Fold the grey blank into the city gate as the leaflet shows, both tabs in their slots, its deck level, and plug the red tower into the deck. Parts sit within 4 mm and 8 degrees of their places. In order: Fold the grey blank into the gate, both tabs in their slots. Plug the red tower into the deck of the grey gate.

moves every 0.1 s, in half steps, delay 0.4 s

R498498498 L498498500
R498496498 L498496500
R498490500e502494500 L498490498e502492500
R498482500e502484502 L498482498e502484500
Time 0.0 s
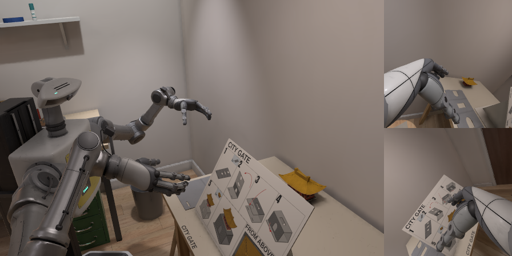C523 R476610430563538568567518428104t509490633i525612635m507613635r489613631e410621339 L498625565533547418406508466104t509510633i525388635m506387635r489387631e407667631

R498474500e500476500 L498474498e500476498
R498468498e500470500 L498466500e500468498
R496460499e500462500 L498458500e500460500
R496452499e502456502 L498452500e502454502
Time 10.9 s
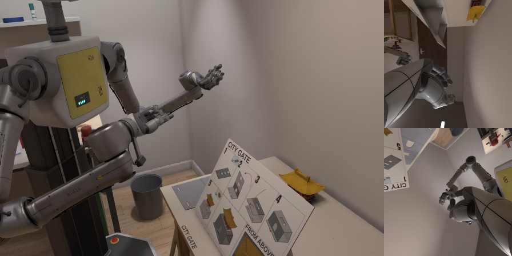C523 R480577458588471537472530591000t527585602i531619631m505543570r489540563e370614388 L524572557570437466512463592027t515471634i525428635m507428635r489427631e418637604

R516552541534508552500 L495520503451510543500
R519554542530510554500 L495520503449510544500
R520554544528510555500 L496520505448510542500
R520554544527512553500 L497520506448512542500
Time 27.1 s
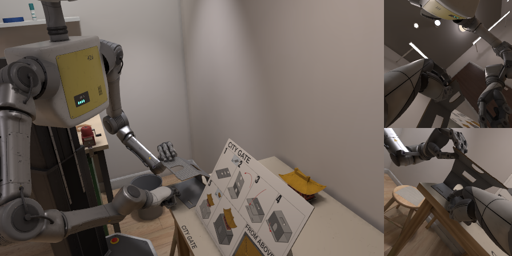C523 R465684482525594525568465564000t527585602i531618631m505543570r489540563e383616391 L466650510530507405527595516000t519450631i526435634m507439637r489427631e395637602

L512522505529500454500
L512522505529500454500
L512520505531500453500
L513520507529498454500
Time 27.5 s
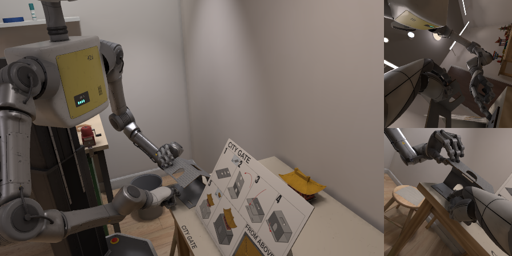C523 R465684481525594525568465564000t527585602i531619631m505543570r489540563e383616391 L468655511534516407556575534000t519450631i526436634m507439637r489427631e401635608

L513518507527498458500
L512514505524500464500
L512510505520500471500e508494514
L509506504515500478500
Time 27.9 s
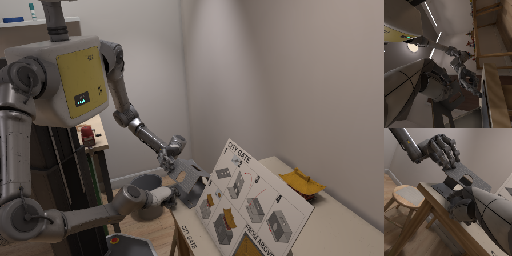C523 R465684481525594525568465564000t527585602i531619631m505543570r489540563e383616391 L470660512541522411577544546000t519450631i526436634m507439637r489427631e405633614

L505504502508498486500
L503502501505498493500
hold
L502500499502500499500
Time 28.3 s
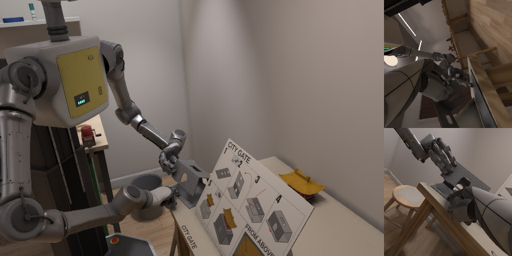C523 R465684481525594525568465564000t527585602i531619631m505543570r489540563e383616391 L473662514546525415584520551000t519450631i527436634m507439637r489427631e407631617

hold
L499500498
hold
hold
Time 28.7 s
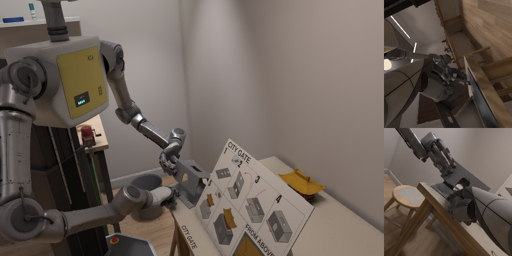C523 R465684481525594525568465564000t527585602i531619631m505543570r489540563e383616391 L473663514547525415584516551000t519450631i527436634m507439637r489427631e407631617

hold
L499504498
L499512498498500501500
L498520497500500500500
L495526496
L495526496505498493500
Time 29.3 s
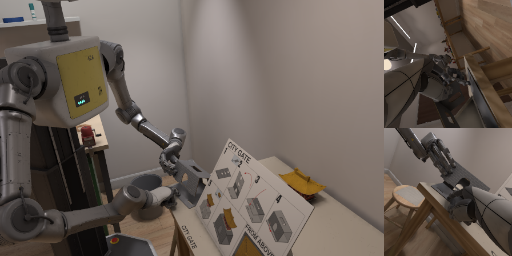C523 R465684481525594525568465564000t527585602i531619631m505543570r489540563e383616391 L473663514547525415584516551000t519450631i527436634m507439637r489427631e407631617

L493522495508498489500
L495516496506500490500
L496510497505500493500
L499504498
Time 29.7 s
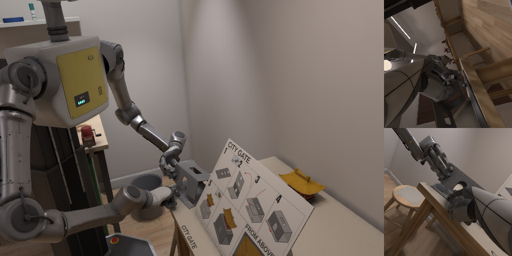C523 R465684481525594525568465564000t527585602i531619631m505543570r489540563e383616391 L472668513547525415585514551000t519450631i527436634m507438637r489427631e406632615

hold
L499500498
hold
hold
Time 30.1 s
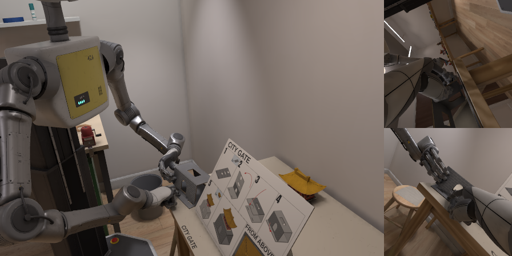C523 R465684481525594525568465564000t527585602i531619631m505543570r489540563e383616391 L471670513548525416585508552000t519450631i527436634m507438637r489427631e406632615

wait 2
L499500498499498503500
L499502498497498504500
L499506498
L498508497500500500500
L496508497503500496500
L496508497505500493500
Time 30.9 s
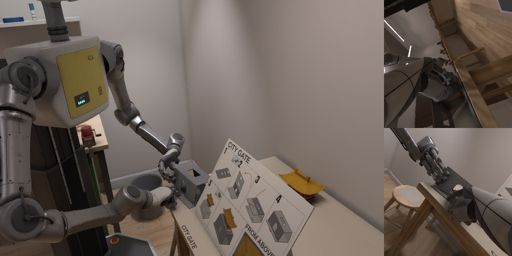C523 R465684481525594525568465564000t527585602i531619631m505543570r489540563e383616391 L471671513548525416585510552000t519450631i527436634m507438637r489427631e405632615

L496508497507500492500
L496508497505500493500
hold
hold
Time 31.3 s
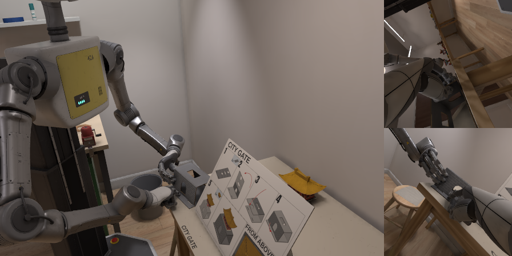C523 R465684481525594525568465564000t527585602i531619631m505543570r489540563e383616391 L471672513549525416585507552000t519450631i527436634m507438637r489427631e405632614

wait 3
R495498496e538474481 L499502498
R495478496i498471505e545460470 L499498498
R496470493e543456470
R497468490495498503500i498482502 L498500501502498499500
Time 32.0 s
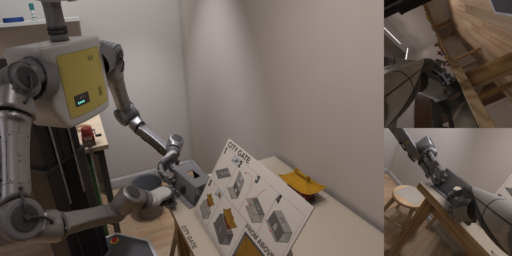C523 R465684481525594525568465564000t527585602i531619631m505543570r489540563e383616391 L471673513549525417586504552000t519450631i526436633m507439637r489427631e405632615

R499462473497496499500i499503500
R501456449501492497500i501516498
R501458428503490498500i501516497
R505462417503488498500i501513497
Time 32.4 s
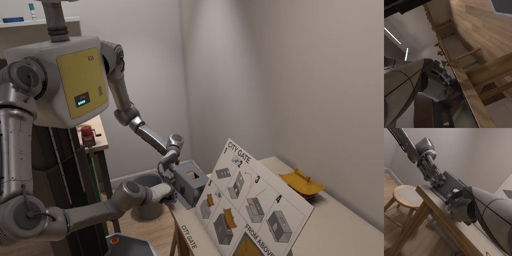C523 R464679480523595522569468565000t527585603i530593636m505543570r489540563e388609386 L471673512549525417585504552000t519450631i527436634m507438637r489427631e405632615

R504464413503488498500i501512497
R503466418504488495500
R503474435504492495500
R502484453503494498500
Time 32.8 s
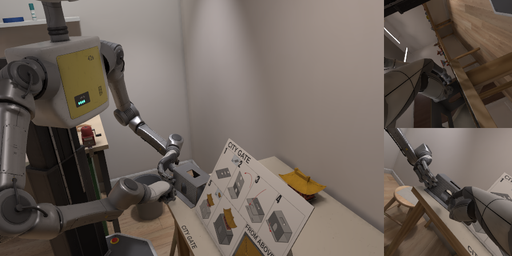C523 R465671469523594525565466568000t527585602i530608634m505543570r489540563e385598376 L471672512550525417585504552000t519450631i527436634m507438637r489427631e405632615

R500492479
R500496496
hold
R498500501
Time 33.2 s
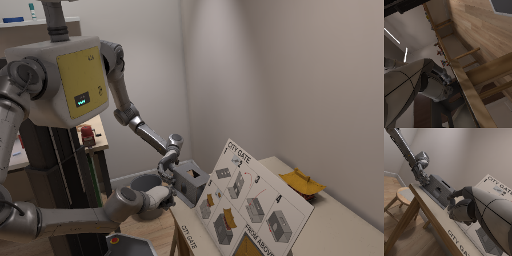C523 R466664453524593529559462572000t527585602i531618632m505543570r489540563e380590371 L471672512550525417585503552000t519450631i527436634m507438637r489427631e405632615

hold
hold
hold
hold
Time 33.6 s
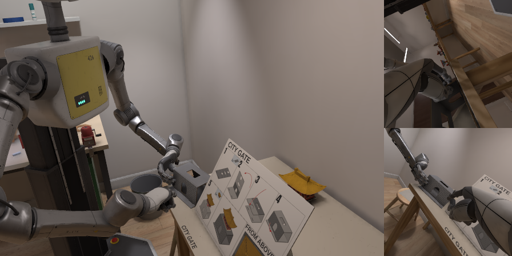C523 R466664451523593530558462572000t527585602i531618632m505543570r489540563e380589371 L471672512550525417585504552000t519450631i527436634m507438637r489427631e405632615

hold
R499500503
hold
R499500503
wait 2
Lt505476487i497514495m499509497
Lt502491497i499505499m500503499
Lt500501500i500499500m500499500
Lr500499500
Lt500500499r500498500
Lt500500499i500499500m500499500
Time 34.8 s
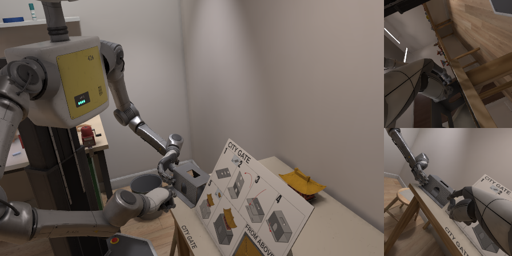C523 R466664452523593530558462572000t527585602i531618632m505543570r489540563e380589371 L471673512550525417585503552000t519451632i526436634m507438638r489427631e405632615

Lt500502500i500497500m500497500r500496500
Lt498510501i500492501m500492499r500494500
Lt497517502i499487501m500489498r500491500
Lt497517502i499487501m500489498r500490500
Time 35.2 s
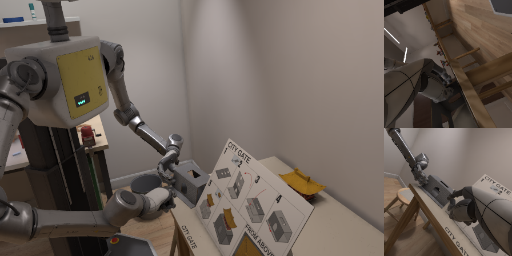C523 R466664452523593530558462572000t527585602i531618632m505543570r489540563e380589371 L471673512550525417585503552002t518453632i527434634m507437637r489425631e405632615

Lt498512501m500494499r500494500
Li499498500r500498500
Lr500502500
Li499502500
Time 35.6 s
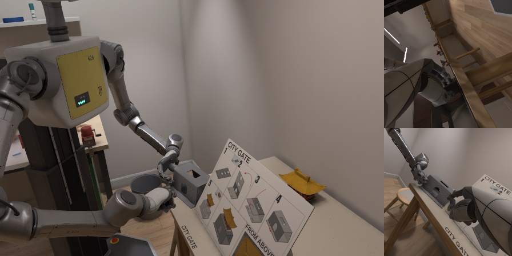C523 R466664452523593530558462572000t527585602i531618632m505543570r489540563e380589371 L471673512550525417585503552028t516468633i526421635m507426636r489416631e405632615

Li500502500r500503500
Li500503500r500503500
Li500503500r500503500
L495498507i500503500r500503500
L489498517r500503500
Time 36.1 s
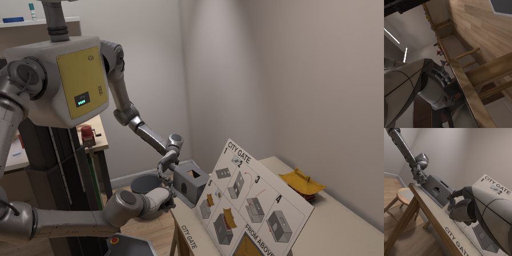C523 R466664452523593530558462572000t527585602i531618632m505543570r489540563e380589371 L471673512550526417585503552036t515474634i525420635m507424635r489416631e405632615

L481498531r500503500
L475498541r500503500
L470492549499498503500r500503500
L472480552498492508500
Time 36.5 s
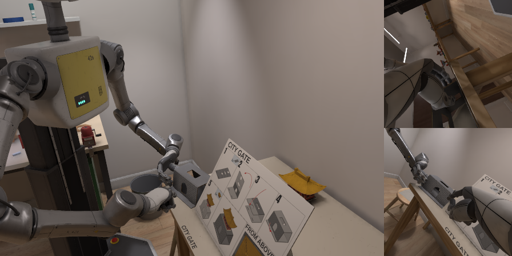C523 R466664452523593530558462572000t527585602i531618632m505543570r489540563e380589371 L470673514550526417585503552034t515474634i525424635m507424635r489420631e403631616

L483454548495482516500
L501428543492472527500
L527410536489464538500
L550402532486458544500e471478518
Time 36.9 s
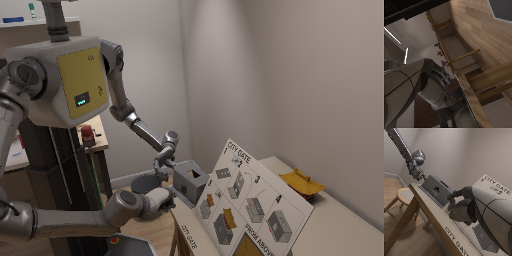C523 R466664452523593530558462572000t527585602i531618632m505543570r489540563e380589371 L464670525552527419583508556034t515474634i525424635m507424635r489423631e396627622

L573406528483454548500
L591416525481454549500
L606430519480458550500
L615444514478460551500
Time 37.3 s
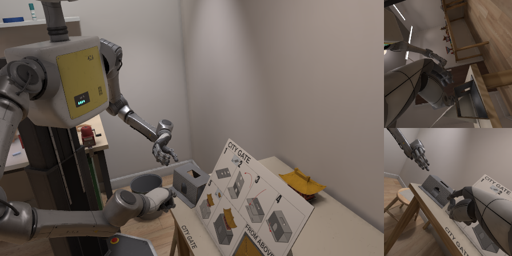C523 R466664452523593530558462572000t527585602i531618632m505543570r489540563e380589371 L470654532562537430563529572034t515474634i525424635m507424635r489424631e388620629

L623454507479462553500
L626462501481464552500
L630470495481464552500
L629478490482466554500
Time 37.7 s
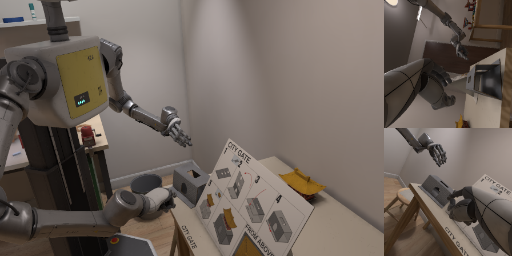C523 R466664452523593530558462572000t527585602i531618632m505543570r489540563e380589371 L491640537564553444523556580034t515474634i525424635m507424635r489424631e398619633

L629484481484466554500
L630488474486466553500
L630492467487462555500
L627494461489458554500
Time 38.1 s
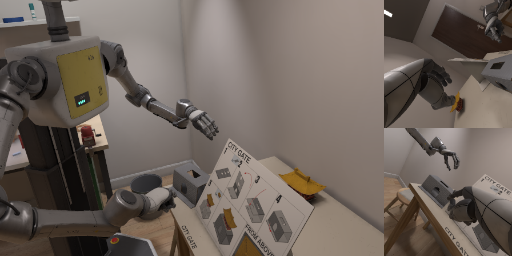C523 R466664452523593530558462572000t527585602i531618632m505543570r489540563e380589371 L518635536552570450479567571034t515474634i525424635m507424635r489424631e426612638

L619498459492456552500
L610500455495456549500e635422430
L600502449495454544500e615440418
L594502446495452540500
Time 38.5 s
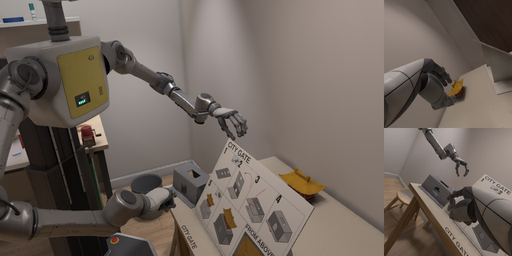C523 R466664452523593529558462572000t527585602i531618632m505543570r489540563e380589371 L544634529533582454437556554034t515474634i525424635m507424635r489424631e461595635

L586504441496448539500
L581506435498446538500
L572506428500446532500
L564506426502448529500e555500355
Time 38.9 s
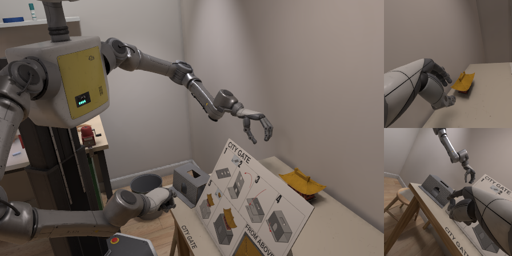C523 R466664452523593529558462572000t527585602i531618632m505543570r489540563e380589371 L566636519518588457408531525034t515474634i525424635m507424635r489424631e484583619

L558508420503456521500e545496350
L556508416503468514500
L546512422503482505500
L535516435
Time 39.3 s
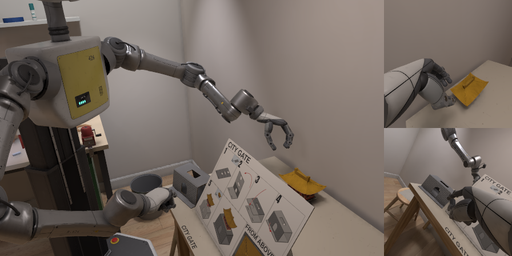C523 R466664452523593529558462572000t527585602i531618632m505543570r489540563e380589371 L581639505510591461401506488034t515474634i525424635m507424635r489424631e497582594

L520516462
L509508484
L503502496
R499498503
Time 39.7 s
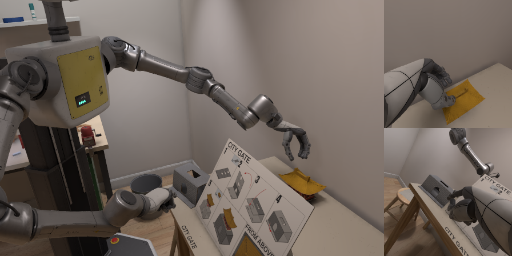C523 R466664451523593530558462572000t527585602i531618632m505543570r489540563e380589371 L592643488509593463404499474034t515474634i525424635m507424635r489424631e501583567

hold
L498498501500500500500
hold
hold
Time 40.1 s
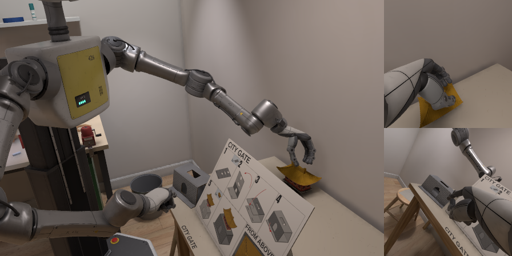C523 R466664452523593530558462572000t527585602i531618632m505543570r489540563e380589371 L593644487510593464404500474034t515474634i525424635m507424635r489424631e501583563

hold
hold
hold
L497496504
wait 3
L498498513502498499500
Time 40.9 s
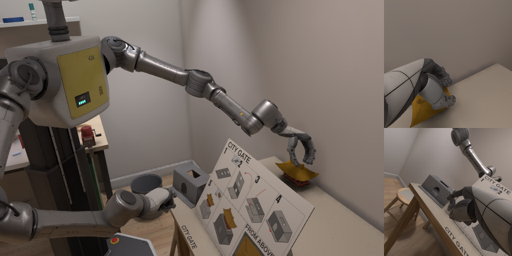C523 R466664451523593530558462572000t527585602i531618632m505543570r489540563e380589371 L593644487510593464404500474034t515474634i525424635m507424635r489424631e501583563

L500500525504498495500
L501500547506496490500
L501502564508494486500
L504504573508494486500e497506548
L503508571508494486500
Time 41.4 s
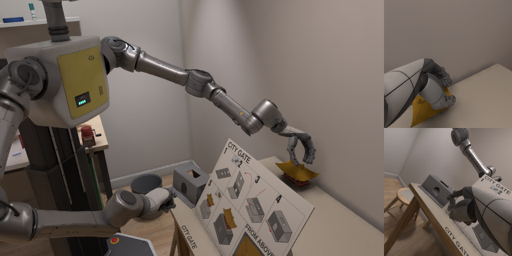C523 R466664451523593530558462572000t527585602i531618632m505543570r489540563e380589371 L593644489512593465404502473034t515474634i525424635m507424635r489424631e501583564

L504516557508494489500
L501528538505496493500
L500534521
L498538508
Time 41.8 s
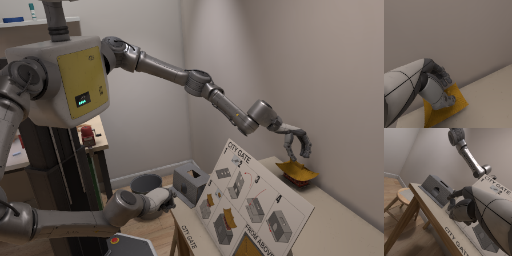C523 R466664452523593530558462572000t527585602i531618632m505543570r489540563e380589371 L594645501521593471406512469034t515474634i525424635m507424635r489424631e500585576

L498532501
L497524499
L497514502
L497508502
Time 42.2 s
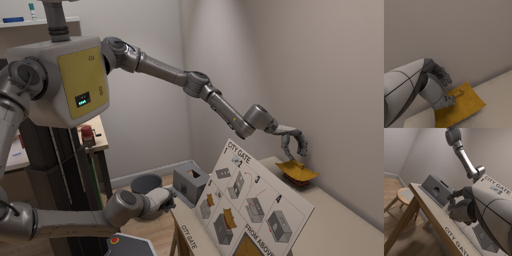C523 R466664451523593530558462572000t527585602i531618632m505543570r489540563e380589371 L595651509526593475407517468034t515474634i525424635m507424635r489424631e498590577

hold
L498500501
hold
hold
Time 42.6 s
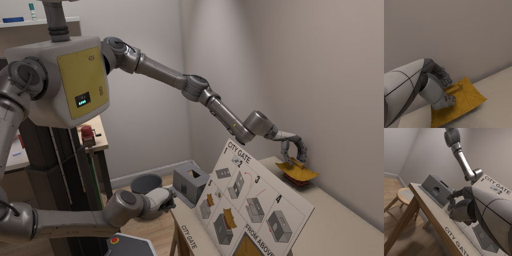C523 R466664451523593530558462572000t527585602i531618632m505543570r489540563e380589371 L595656509526593474407517468034t515474634i525424635m507424635r489424631e496592575

Lt501494500i500508500m500507500
Lt503480499i501513498m500513497
Lt505474495i499517495m499516493
Lt505473492i498516494m499515492
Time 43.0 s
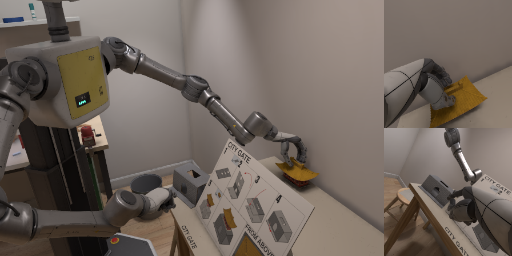C523 R466664452523593530558462572000t527585602i531618632m505543570r489540563e380589371 L595657509526593474407517468034t515474634i525424635m507424635r489424631e496592575

Lt506472488i497515493m499515491
Lt507468484i498515493m499514491
Li498515493m499514491
hold
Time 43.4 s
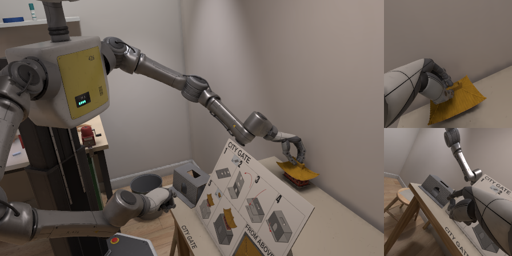C523 R466664452523593530558462572000t527585602i531618632m505543570r489540563e380589371 L595657509526593474407517468004t517457633i525437633m506437631r489424631e496592575

hold
Lt503483493i498507497m501507496
Lt500501500i500500501m501500500
Li500499500r500499500
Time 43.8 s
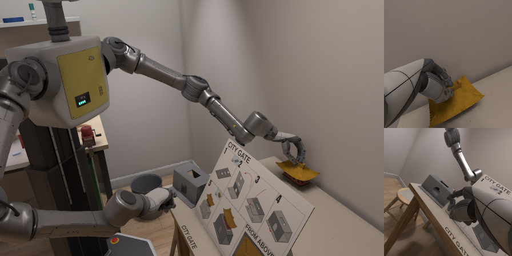C523 R466664451523593530558462572000t527585602i531618632m505543570r489540563e380589371 L595656508526593474407517468002t518456633i526437632m504438630r489424631e496592575

Lm499500500
Lt500500499i500499500m499499500r500498500
Lr500498500
L498500501502498503500i501499500m500499499r500499500
L499500503500494509500r500501500
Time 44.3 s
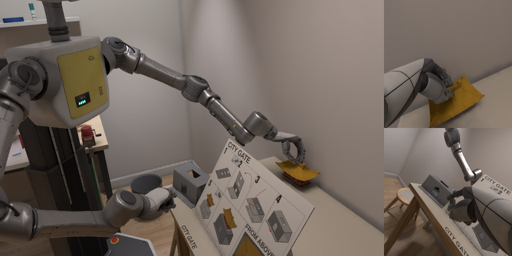C523 R466664452523593530558462572000t527585602i531618632m505543570r489540563e380589371 L595656509526593474407517468006t517459633i526436633m505437631r489423631e496592575

L500502504501492513500r500502500
L502502503502492515500t500500501r500503500e512482468
L501500502502494512500r500503500
L499498503r500503500
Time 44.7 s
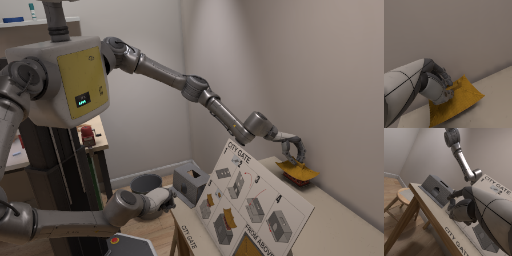C523 R466664452523593530558462572000t527585602i531618632m505543570r489540563e380589371 L595657509524594475407515466008t517459632i526434633m505436630r489421631e497592573

Lr500503500
Li499501500r500503500
Lr500503500
Lt499505501i497515494m501514492
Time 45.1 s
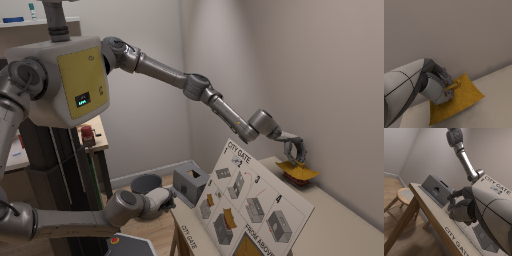C523 R466664451523593530558462572000t527585602i531618632m505543570r489540563e380589371 L595658509517596477408507462008t517459633i527434633m505435630r489425631e498589570

Lt502488497i497515493
Lt504481494i497515493m501514491
Li497514492m499513490
Li498514492
Lm497512491
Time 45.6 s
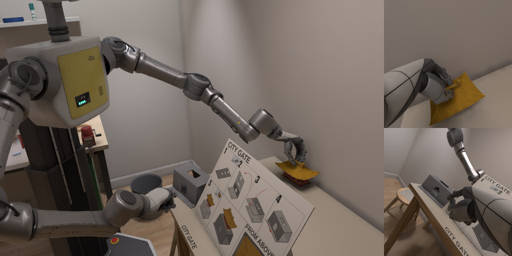C523 R466664451523593530558462572000t527585602i531618632m505543570r489540563e380589371 L595657509517596477408507462006t516463634i525441631m505442627r489429631e498589570

Lt505476492i500510494m498509493
Lt505474491r500502499
hold
hold
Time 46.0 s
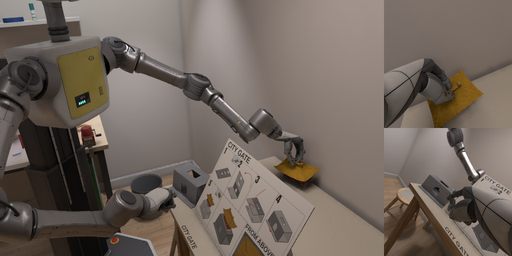C523 R466664451523593530558462572000t527585602i531618632m505543570r489540563e380589371 L595657509517596477408507462003t516465635i524446628m507446624r489428632e498589570

hold
hold
R498490501e505492502 L498490501e499492489
R498476501e505478502 L498476501e499478489
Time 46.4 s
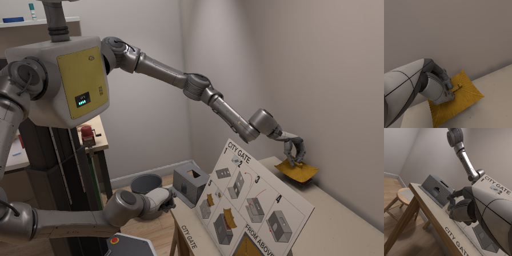C523 R466664451523593530558462572000t527585602i531618632m505543570r489540563e380589371 L595657509517596477408507462003t516465636i524447627m507446623r489428631e498589570

R498460501e504462500 L498458501e500462491
R497448502e506454499 L497446502e502454495
R497444504e506450499 L497442504e502452495
R499446503e506452499 L497446504e501454493
R500452500e506454499 L497452504e500456491
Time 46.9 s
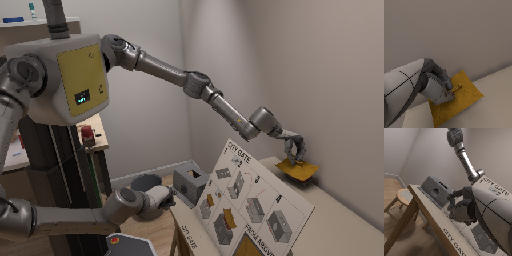C523 R466660451523593530558462572000t527585602i531618632m505543570r489540563e380585371 L595653509517596477408507462003t516466636i524447627m507446623r489428631e499584570

R500456500e505458502 L498456501e500458488
R498458501e505460502 L498456501e500458488
R497458502e505460502 L497456502e500458488
R497464502e503464505 L497462502e498460485
